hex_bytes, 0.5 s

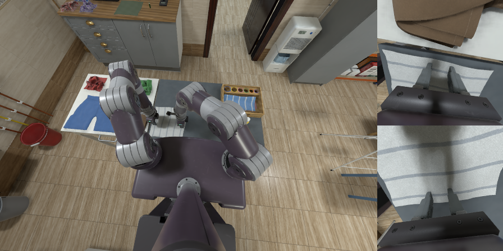R -47 878 352, 1 100 0, 9 0 100, 38. L -253 878 378, 0 100 0, 10 0 100, 40. Base. Camera 1712, 0 93 36, 100 0 0

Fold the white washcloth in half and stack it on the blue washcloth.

8018008007FC7F47FF938800800800800800800929800800800
